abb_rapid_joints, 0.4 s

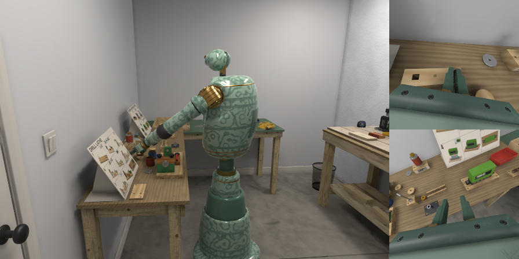R joints 61 93 -84 125 42 -31 -119, 442 -395 203, 75 16 -65, 21 -98 0, 29. L joints 54 15 -83 62 13 -64 -71, 641 137 37, 81 14 -56, 17 -98 0, 5. Torso joints 438. Base. Camera -365 1502 619, 35 -90 -24, -93 -36 -1
T_ROB_R: MoveAbsJ [61.1,92.7,-84.0,124.6,42.0,-31.0,-118.5], vmax, fine, tool0;
T_ROB_R: g_MoveTo 28.6;
T_ROB_L: MoveAbsJ [54.4,15.2,-83.0,61.9,13.3,-64.0,-71.1], vmax, fine, tool0;
T_ROB_L: g_MoveTo 5.4;
Set_torso [437.8];
Set_base [0.0,0.0,0.0];

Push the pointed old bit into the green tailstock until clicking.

T_ROB_R: MoveAbsJ [59.1,88.5,-83.6,125.5,47.3,-25.6,-133.9], vmax, fine, tool0;
T_ROB_R: g_MoveTo 37.1;
T_ROB_L: MoveAbsJ [53.8,20.9,-78.2,77.2,21.7,-77.2,-70.3], vmax, fine, tool0;
T_ROB_L: g_MoveTo 0.0;
Set_base [0.1,0.0,0.0];
